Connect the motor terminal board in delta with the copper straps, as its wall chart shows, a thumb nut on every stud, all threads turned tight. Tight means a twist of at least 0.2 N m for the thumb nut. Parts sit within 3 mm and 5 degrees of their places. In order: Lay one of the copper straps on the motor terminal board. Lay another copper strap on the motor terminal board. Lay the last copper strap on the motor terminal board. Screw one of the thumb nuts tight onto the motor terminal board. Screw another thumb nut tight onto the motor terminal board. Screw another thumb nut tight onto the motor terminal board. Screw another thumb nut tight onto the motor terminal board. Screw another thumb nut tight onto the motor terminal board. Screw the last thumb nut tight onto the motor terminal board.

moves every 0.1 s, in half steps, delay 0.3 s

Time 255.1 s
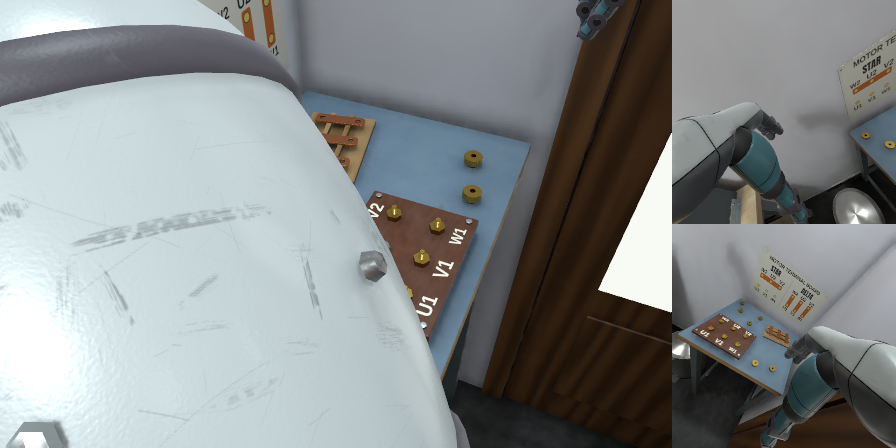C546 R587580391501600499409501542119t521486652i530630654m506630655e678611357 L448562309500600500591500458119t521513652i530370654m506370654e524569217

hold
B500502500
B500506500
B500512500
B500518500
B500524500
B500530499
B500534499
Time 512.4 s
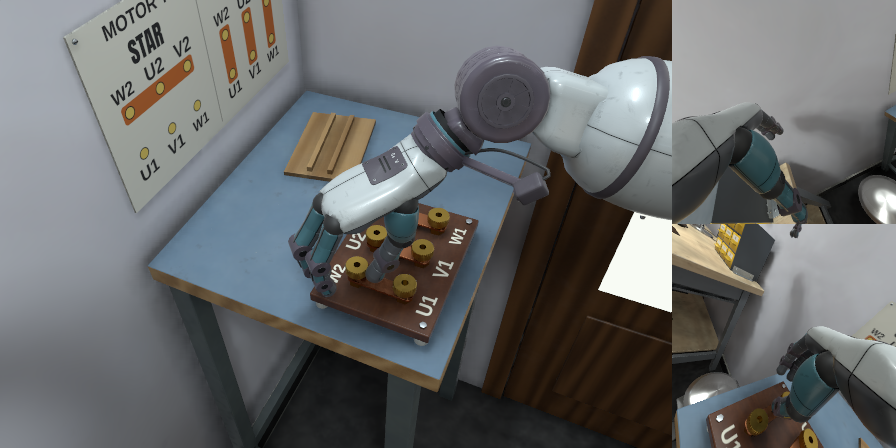C546 R499628348480598495405479475038t523525654i534584654m509584654e641598337 L429562269500600500591500458119t521513652i530370654m506370654e505569177

R497500546t495503499
R521500542t493501499
R542502531t493497500
R550504511t495493501
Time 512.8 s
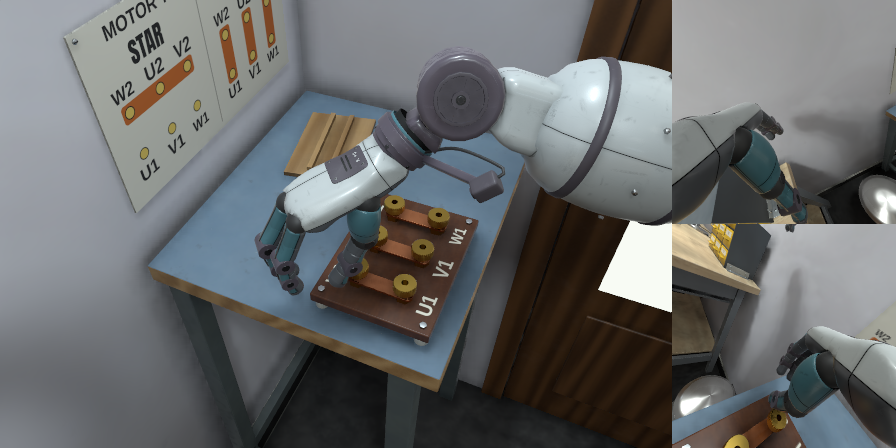C546 R492629352480598494405479475027t527536653i534584654m509584654e634597338 L429562269500600500591500458119t521513652i530370654m506370654e505569177

R550504489t498489502
R536502466t502487503
R516504449t507489503
R487504449t510496502
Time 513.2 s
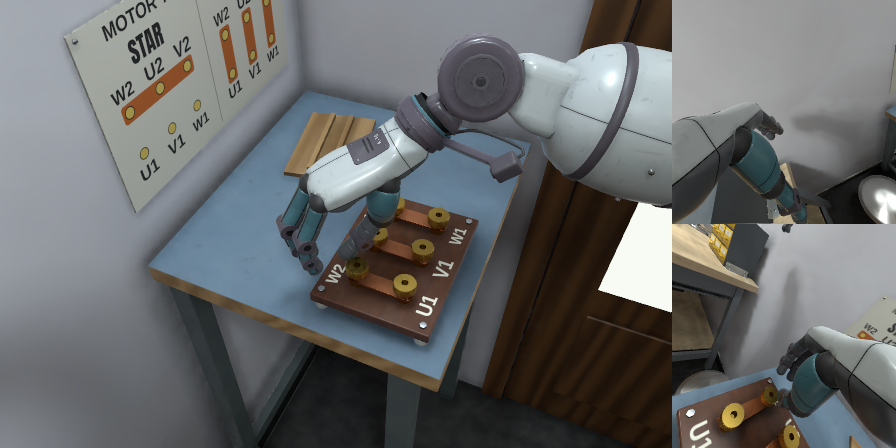C546 R499628356480598495405479475025t514538651i534584654m509584654e641596339 L429562269500600500590500457119t521513652i530370654m506370654e505569177

R463502462t508502501
R452502490t504504500
R455504519t501505499
R471502538t500505499
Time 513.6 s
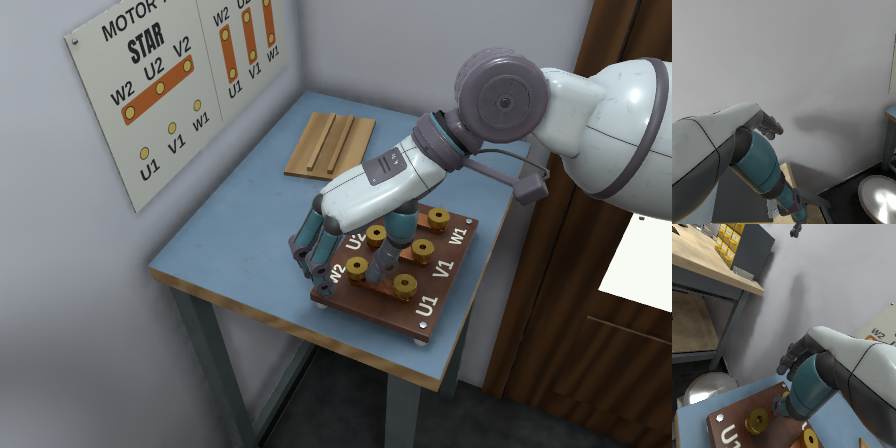C546 R498629348480598495405479475038t523525654i534584654m509584654e641599337 L429562269500600500591500458119t521513652i530370654m506370654e505569177

R494500546t496504499
R521502542t494501500
R542504531t493497500
R550502511t494493501
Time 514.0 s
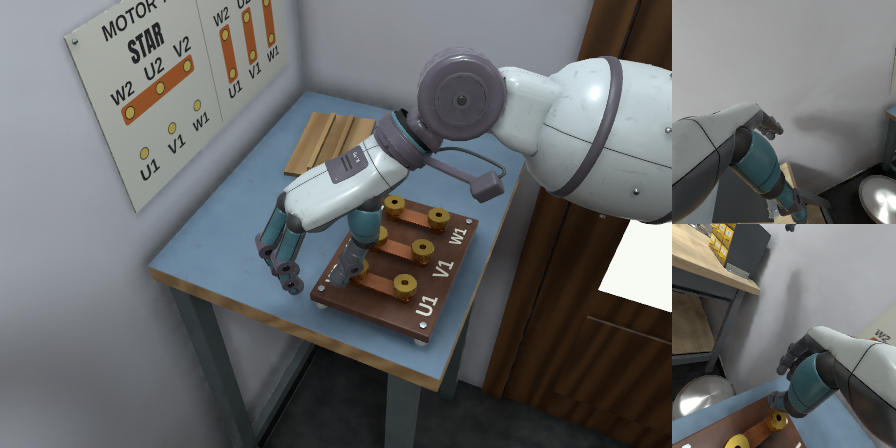C546 R492629352480598494405479475028t528535653i534584654m509584654e634597338 L429562269500600500591500458119t521513652i530370654m506370654e505569177

R550502489t497488502
R536502466t502485503e536514488
R518504450t506486503e519518481
R491510447t510491503e494516480
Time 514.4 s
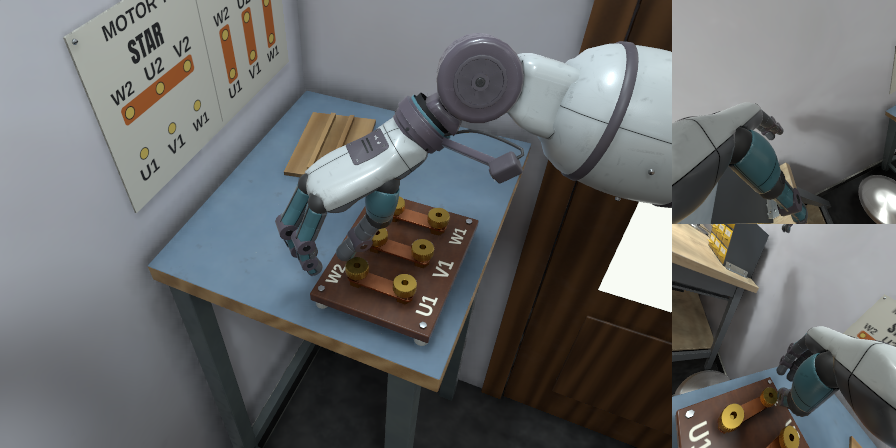C546 R499628356479598495405479475023t514540651i534584654m509584654e641596340 L429562269500600500590500457119t521513652i530370654m506370654e505569177

R464510460t511499501e469510482
R449502491t506503500
R455502519t503504500
R474502538t500505500
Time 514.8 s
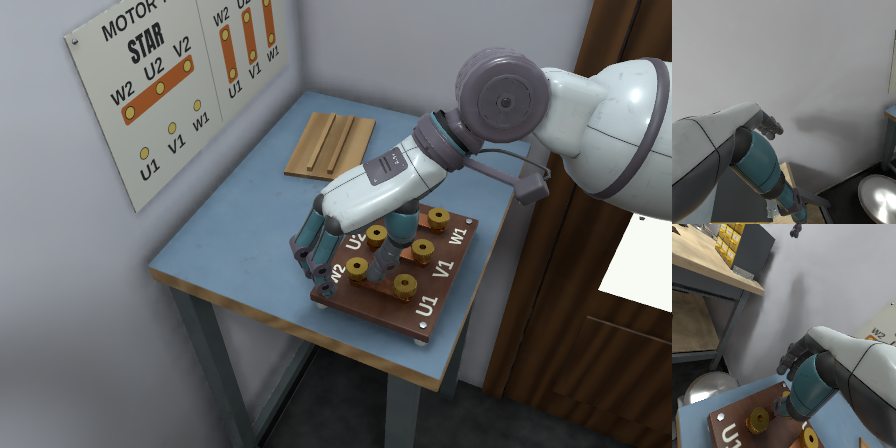C546 R499629348480598495405479475039t522524654i534584654m509584654e641599336 L429562269500600500591500457119t521513652i530370654m506370654e505569177

R496502547t496504500
R520502543t493501499
R542504531t492497500
R550504511t493492501
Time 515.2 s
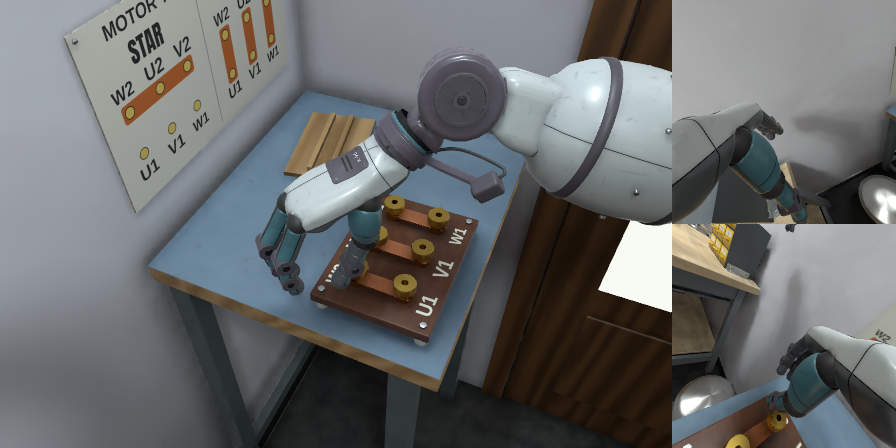C546 R492629352480598494405479475029t529534654i534584654m509584654e634597338 L429562269500600500591500458119t521513652i530370654m506370654e505569177

R550502489t496488502
R538502477t501485503
R522504481t506486503
Rt509491502
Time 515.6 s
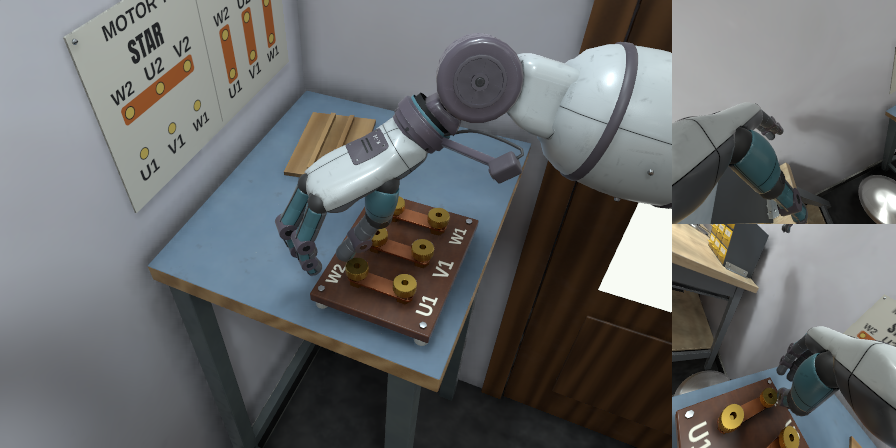C546 R499628356479598495405479475023t514540651i534584654m509584654e641596340 L429562269500600500590500457119t521513652i530370654m506370654e505569177

Rt507497501
Rt504500500
R502502497t503503500
R503500481t502505499
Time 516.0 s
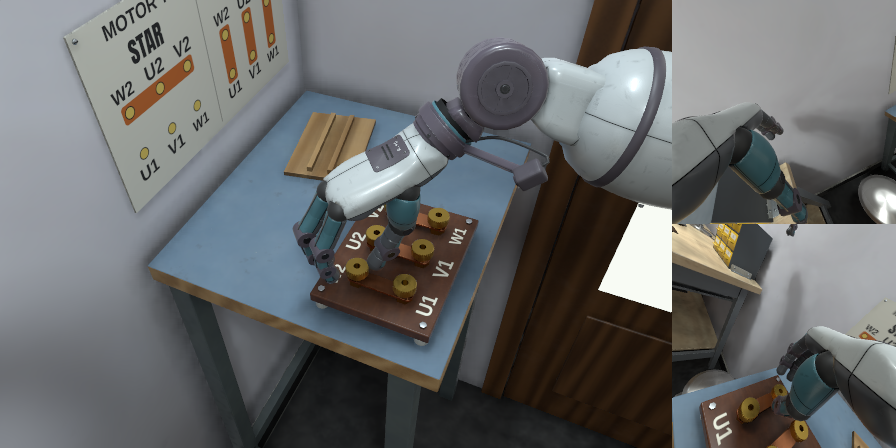C546 R502628354480598495405479475038t521525654i534584654m509584654e644597339 L429562269500600500591500457119t521513652i530370654m506370654e505569177

R504500467t501506499
R522500476t500506499
R540502504t499504499
R529502544t498502500
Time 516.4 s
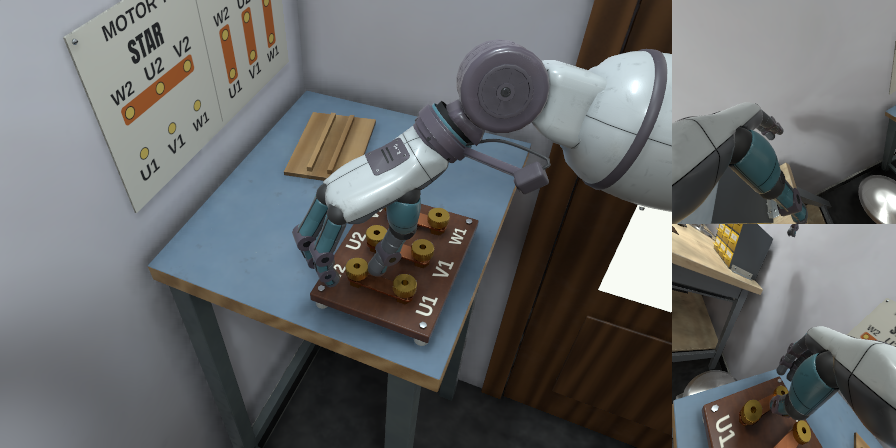C546 R502628351480598495405479475035t524528654i534584654m509584654e645598338 L429562269500600500591500457119t521513652i530370654m506370654e505569177

R499500568t498501500
R470502550
R459504512e454500497
R473504476
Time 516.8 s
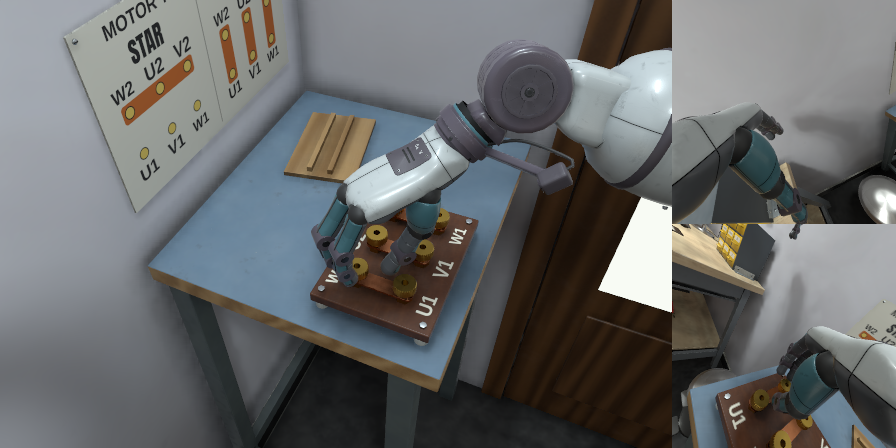C546 R506628357479598495406479475031t522532653i534584654m509584654e648596340 L429561269500600500591500457119t521513652i530370654m506370654e505569177

R495496463
R507496455
R508498450
R522502469t504505499
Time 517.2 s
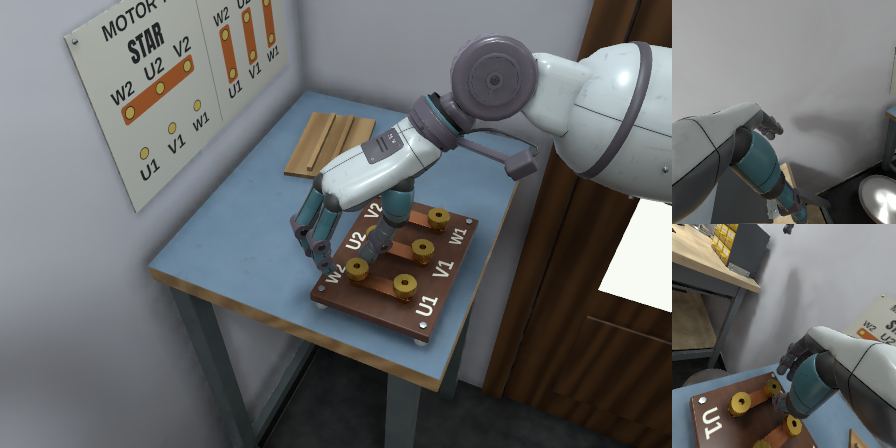C546 R501629356480598495405479475033t519530653i534584654m509584654e643596339 L429562269500600500591500457119t521513652i530370654m506370654e505569177

R536500499t503506499
R525502542t501502500
R497500567t500500501
R472502551t499499500
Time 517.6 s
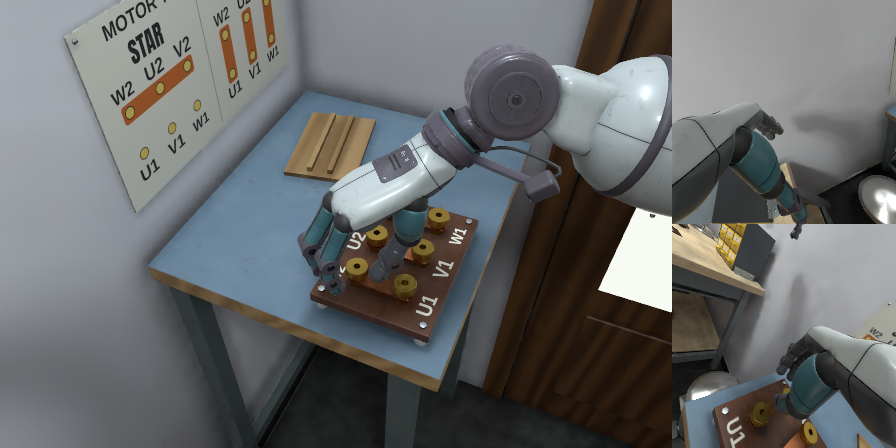C546 R506628350480598495405479475031t522533653i534584654m509584654e649598338 L429562269500600500591500458119t521513652i530370654m506370654e505569177

R461504513
R475504477
R496496462
R506496454
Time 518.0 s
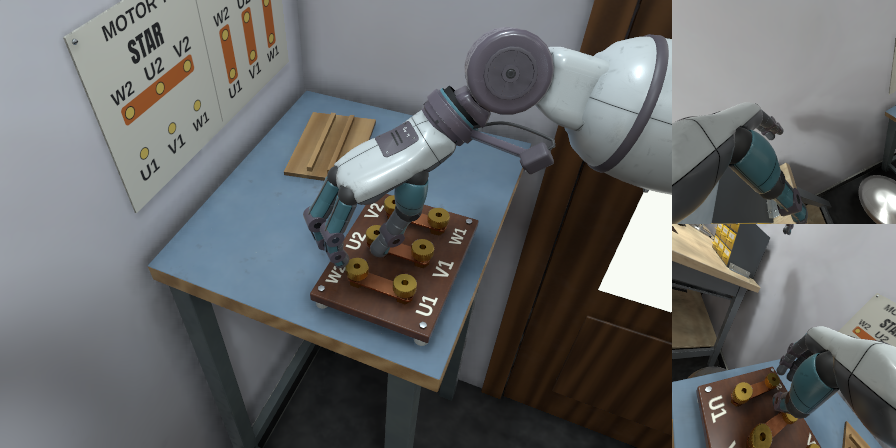C546 R502629359480598494405479475031t521533653i534584654m509584654e644595341 L429562269500600500591500457119t521513652i530370654m506370654e505569177

R507498452t503502500
R522502469t504505500
R536500499t503506500e537504498
R525500542t501502500
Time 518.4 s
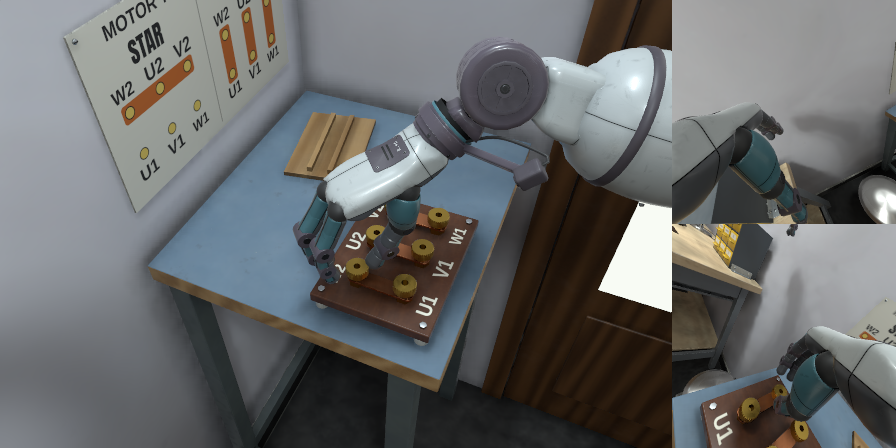C546 R502628351480598495405479475035t520528653i534584654m509584654e645597339 L429562269500600500590500457119t521513652i530370654m506370654e505569177

R498500565t499500500
R472502551t499499500
R461506513
R474504478
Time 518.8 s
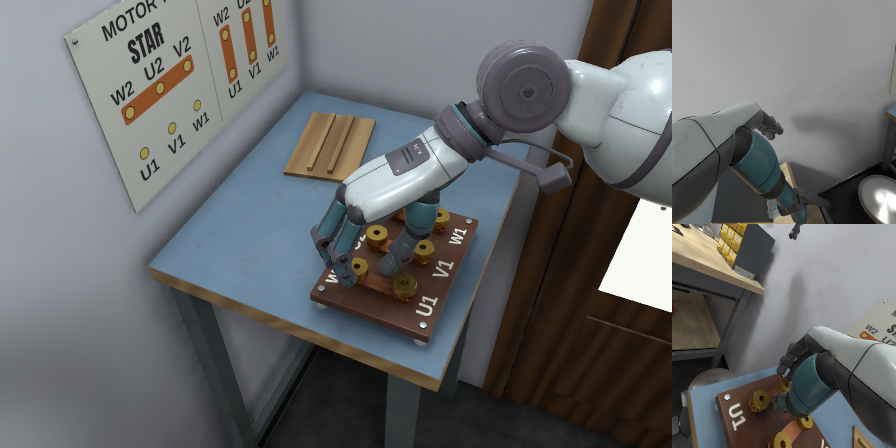C546 R506628357480598495406479475030t522533653i534584654m509584654e648596340 L429562269500600500591500457119t521513652i530370654m506370654e505569177

R495496463
R506494454
R508498450
R522500469t504505499
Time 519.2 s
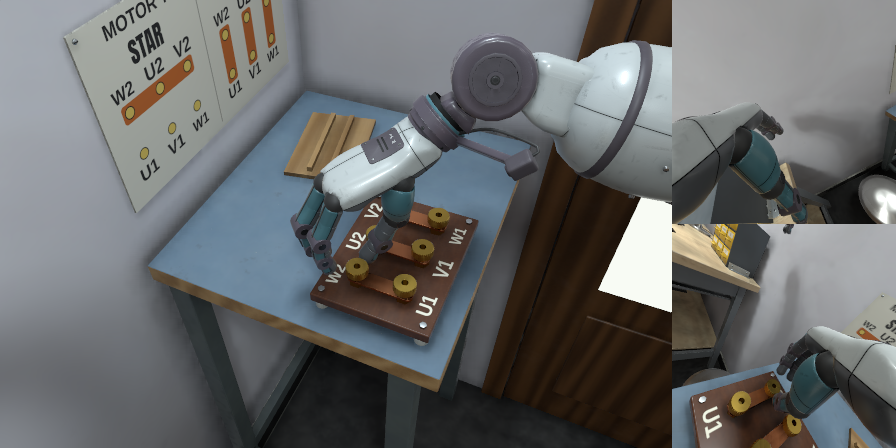C546 R501629356480598495405479475033t519530653i534584654m509584654e643596340 L429562269500600500591500457119t521513652i530370654m506370654e505569177

R536502499t503506499
R525500542t501502500
R498502565
R472502551t499499500
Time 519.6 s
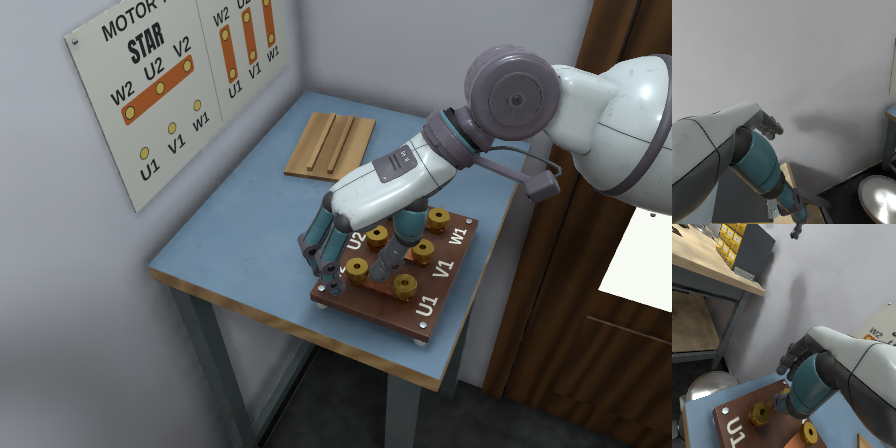C546 R506628350480598495405479475031t522532653i534584654m509584654e649597339 L429562269500600500591500458119t521513652i530370654m506370654e505569177

R461506513
R474502478
R496496462
R506494454e509514482
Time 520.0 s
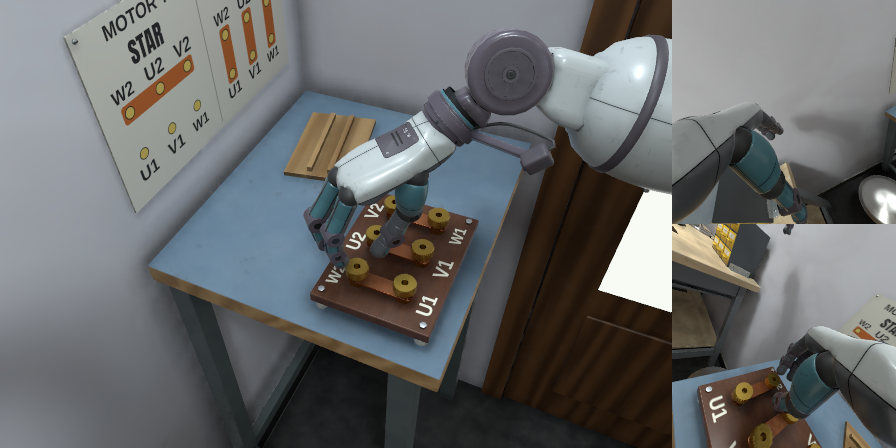C546 R502629359480598494405479475031t521532653i534584654m509584654e644595341 L429562269500600500591500457119t521513652i530370654m506370654e505569177

R507498452t503503500e510516480
R522500469e524510489
R537502498t503506500e539500501
R525500542t501502500e521488516
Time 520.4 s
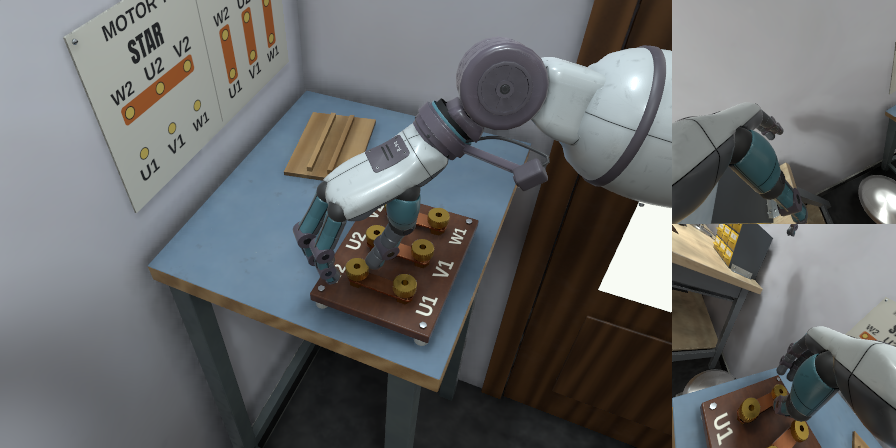C546 R502628351480598495405479475035t519528653i534584654m509584654e645597338 L429561269500600500590500457119t521513652i530370654m506370654e505569177

R497500567t499500500e484482521
R471502553t499499500e460488515
R461504513
R475502477
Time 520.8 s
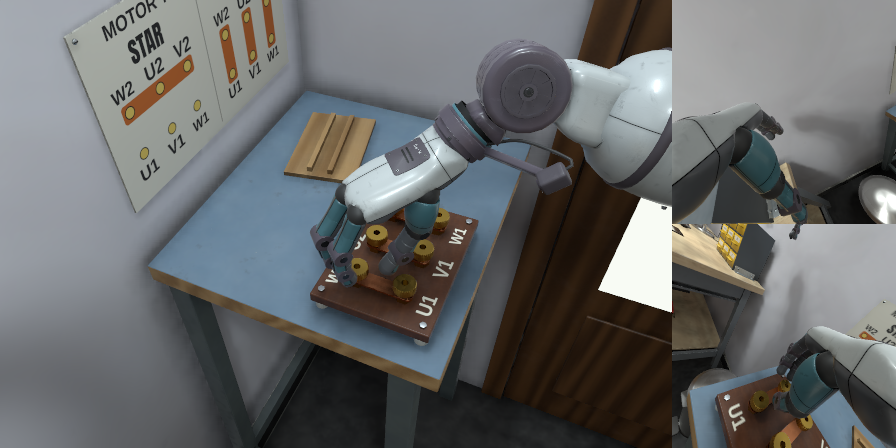C546 R506628357480598495406479475030t522533653i534584654m509584654e648596340 L429561269500600500591500458119t521513652i530370654m506370654e505569177

R496496462
R506496454
R508498450
R522500469t504505499
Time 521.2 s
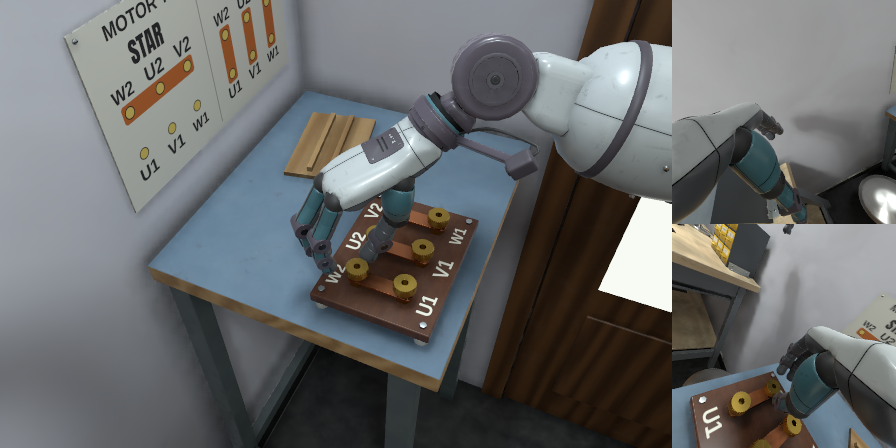C546 R501629356480598495405479475033t519530653i534584654m509584654e643596340 L428562269500600500591500457119t521513652i530370654m506370654e505569177

R536500499t504506499
R527502543t501502500
R497502567t499500500
R471502553t499499500
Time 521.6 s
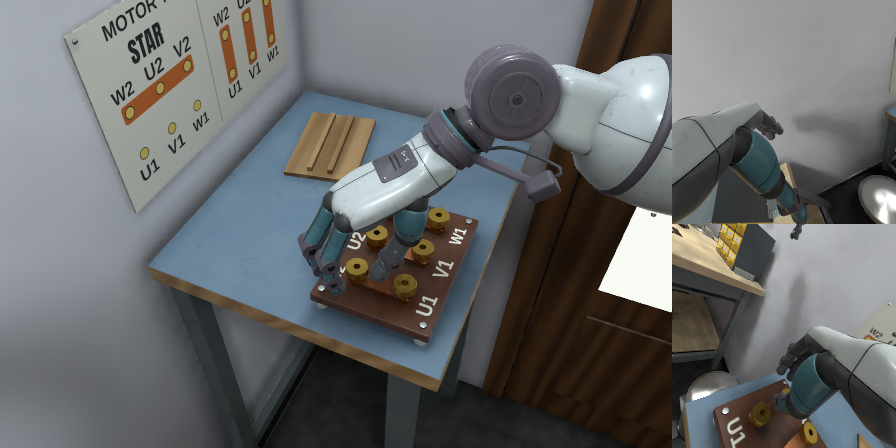C546 R506628350480598495405479475031t522533653i534584654m509584654e649597339 L429562269500600500591500458119t521513652i530370654m506370654e505569177

R459504512
R475504477
R496496462
R507494455
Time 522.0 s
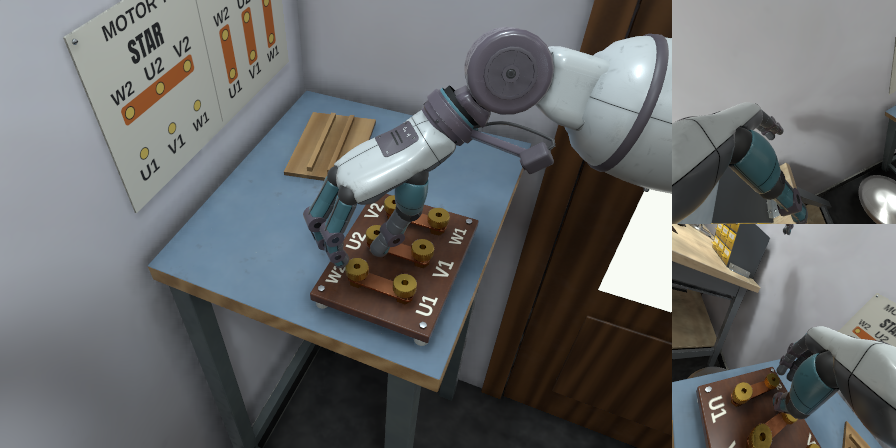C546 R502629359480598494405479475031t521532653i534584654m509584654e644595341 L429562269500600500591500457119t521513652i530370654m506370654e505569177

R507496452
R513502473t503505500
R519502500499498497500t503505500
R512504522503492488500t501502500
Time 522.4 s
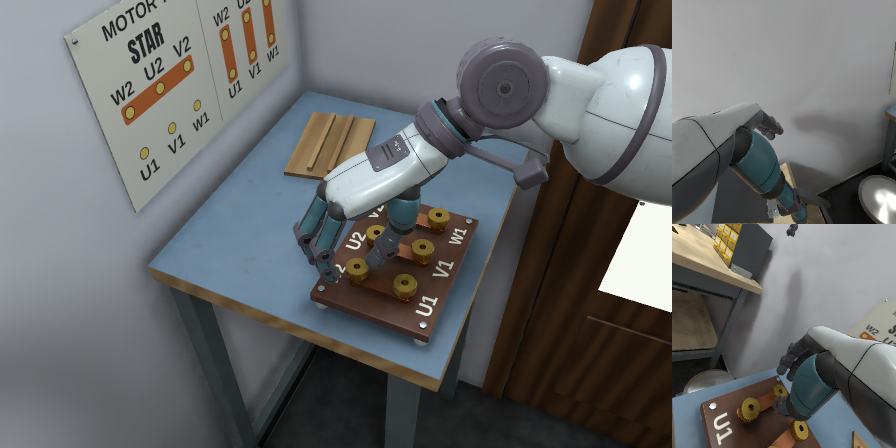C546 R503628351480598495405479475035t520529653i534584654m509584654e645597339 L429562269500600500590500457119t521513652i530370654m506370654e505569177

R497506527507484478500t499500500
R492508521508480472500t499499500
R496510507510472473500t499501500m500498500
R498508499508448484500t500505500i500496500m500495500e439468525
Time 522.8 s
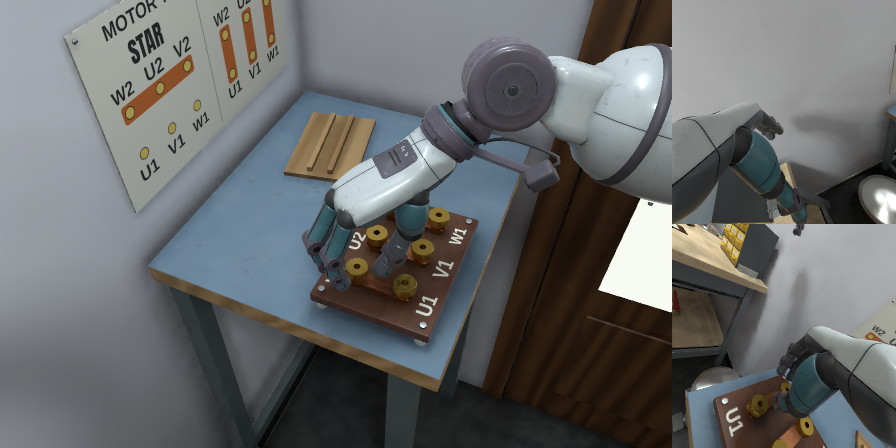C546 R505629353487599496406487469030t522533653i534584654m509584654e643594343 L429562269500600500591500458119t521513652i530370654m506370654e505569177

R500500500504430493500t500509500i500493500m500492500e434466522
R501498503499446497500t500510500i500490500m499500500
R502498501498476499500t500504500i500494500m500502499
Rt500505498i499499499m500495498
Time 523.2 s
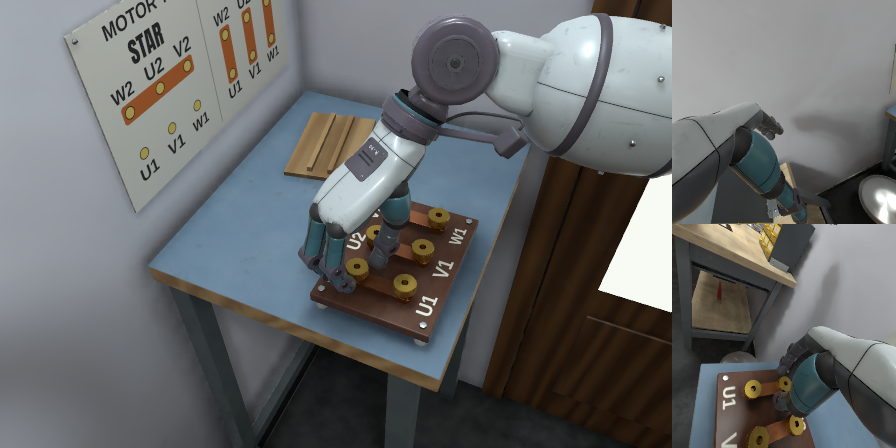C546 R504631354500600501420500440022t521537653i534580654m509580655e631587348 L429562269500600500591500458119t521513652i530370654m506370654e505569177

Rt502516494i498494497m500487496
Rt503523492i498490496m499484495
Rt503525491i498488496m499483494
Rt503526490
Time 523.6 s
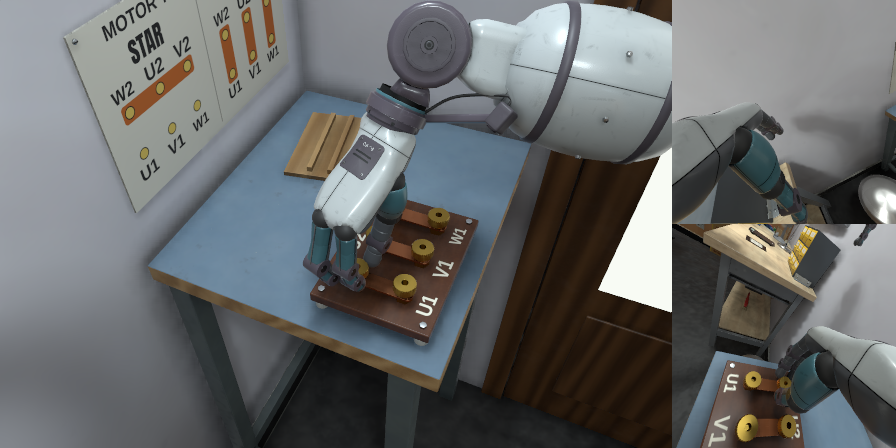C546 R505631354500600500427500432017t521541653i534577654m509581655e628586349 L429562269500600500591500457119t521513652i530370654m506370654e505569177

Rt503527489i498489496m499483493
Rt503528489
Ri498488496
hold
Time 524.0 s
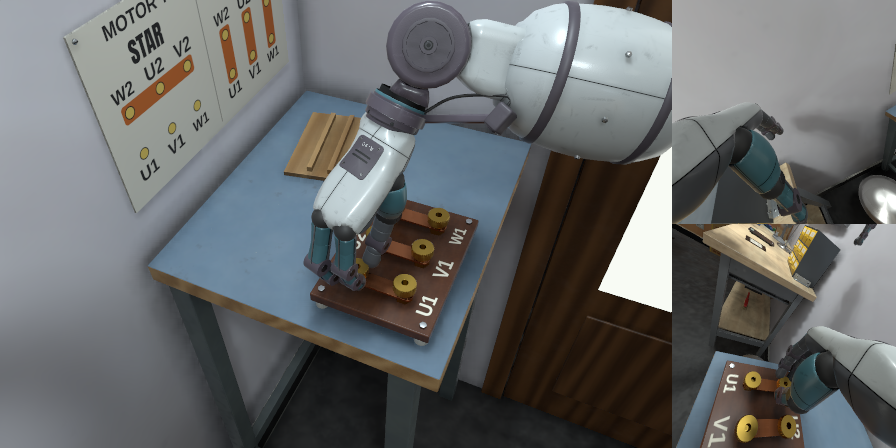C546 R505631354500600500427500432015t522542653i534576654m509580655e628586349 L429562269500600500591500457119t521513652i530370654m506370654e505569177

Rt503529488m500482492
Ri497488496
Rt503530488i497487496m499481492
Rt503530487
R500498500500508500500
R499498502500520500500
R497498501500530500500
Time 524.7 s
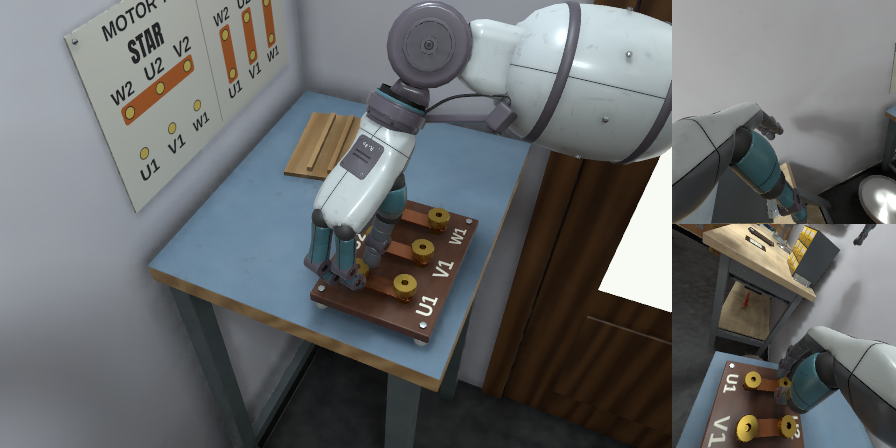C546 R505631354500600500427500432015t522542653i533575654m508579655e628586349 L429562269500600500591500457119t521513652i530370654m506370654e505569177

R497498501500534500500
R497498501500542500500
R497498501502556501500t500530487i498486494
R498498499502566501500
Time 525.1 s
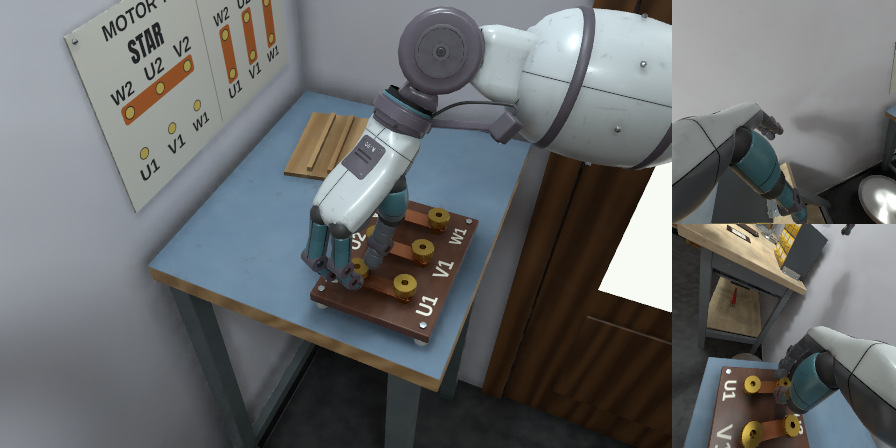C546 R505631354500600499416500446014t523542652i533576654m508579655e632588348 L429562269500600500591500457119t521513652i530370654m506370654e505569177

R498498499502570501500
R497498501500570500500
R497498501502568501500e505542448
R497498501502568501500
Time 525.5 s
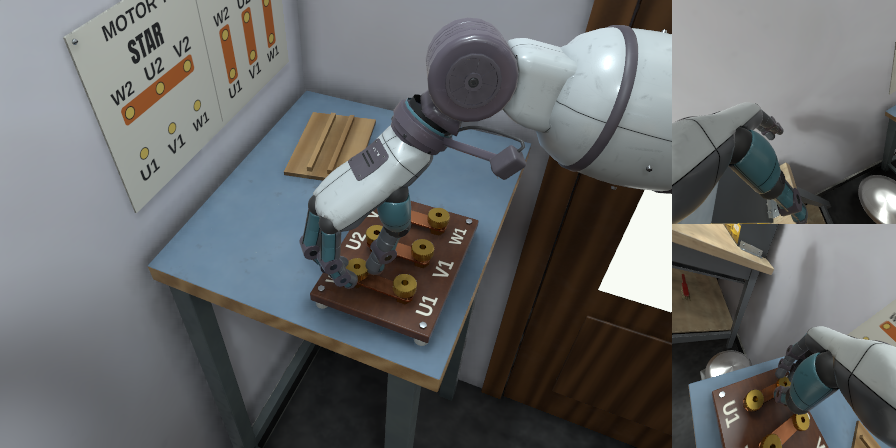C546 R504631354500600499401500486014t523542652i534575653m508578654e639593343 L429562269500600500591500457119t521513652i530370654m506370654e505569177

R497498501503570499500t499531487i497488496m500483493
R497498501503570499500
R499498502503570499500
R498498503501570498500
